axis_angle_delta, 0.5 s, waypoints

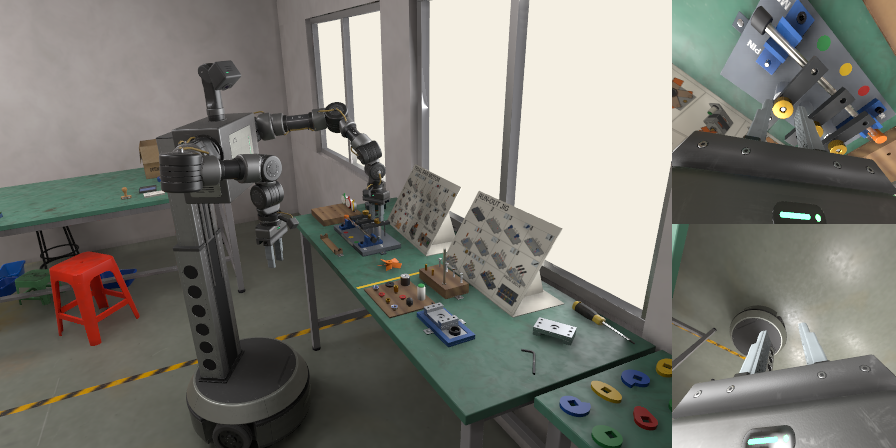R 364 -433 217, 0 0 -100, -17 -98 0, 41. L 609 201 113, 0 0 -100, -85 53 0, 33. Base. Camera 802 -1638 810, -19 91 -36, 98 17 -7

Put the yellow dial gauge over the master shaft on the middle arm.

right position: 0.0 0.0 0.0
left position: -8.7 17.4 2.1; rotation: -0.01 0.01 1.00 30.9; gripper: 3.0
base: 0.0 0.0 0.0
